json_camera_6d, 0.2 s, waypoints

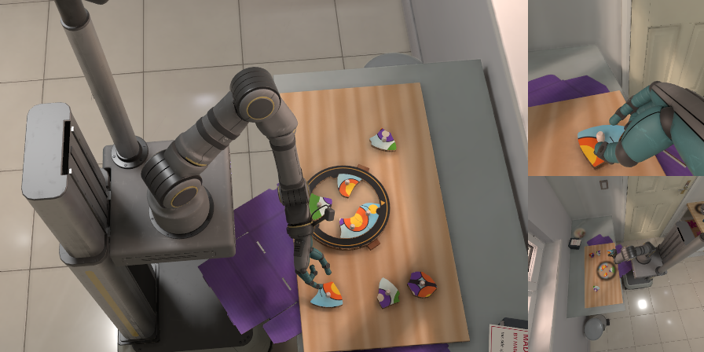R 138 238 1744, 63 64 44, -53 77 -36, 15, tips 12 20 104, 13 59 105, 5 37 62. Base. Camera 2503, -3 -44 -90
{"arm": {"position": [0.138, 0.238, 1.744], "rotation": [0.563, 0.009, -0.826, -0.532, 0.768, -0.355], "gripper": 0.015, "thumb": [0.012, 0.020, 0.104], "index": [0.013, 0.059, 0.105], "middle": [0.005, 0.037, 0.062]}, "base": [0.000, 0.000, 0.000]}

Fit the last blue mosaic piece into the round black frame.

{"arm": {"position": [0.129, 0.255, 1.740], "rotation": [0.581, -0.003, -0.814, -0.513, 0.775, -0.370], "gripper": 0.015, "thumb": [0.012, 0.020, 0.104], "index": [0.013, 0.059, 0.105], "middle": [0.005, 0.037, 0.062]}, "base": [0.000, 0.000, -0.001]}
